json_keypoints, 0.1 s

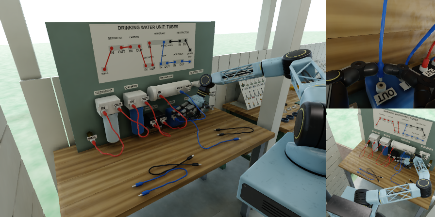R 746 -197 81, 14 44 -88, 17 87 46, 8, tips 0 -17 156, 30 127 155, 0 14 159, -30 124 158. Base. Camera 8 627 636, 71 -58 -39, -64 -76 -3
{"arm": {"points": [728.9, -250.6, 187.5, 743.9, -209.4, 74.9, 748.4, -185.3, 87.8], "thumb": [0.0, -16.5, 156.4], "index": [30.3, 127.0, 154.5], "middle": [0.0, 14.5, 158.9], "ring": [-30.3, 123.5, 158.1]}, "base": [0.0, 0.0, 0.000]}

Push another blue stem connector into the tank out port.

{"arm": {"points": [745.5, -249.7, 188.7, 758.3, -207.6, 76.7, 761.7, -189.9, 85.4], "thumb": [0.0, -2.5, 148.4], "index": [30.3, 127.5, 154.0], "middle": [0.0, -8.0, 144.8], "ring": [-30.3, 124.1, 157.8]}}
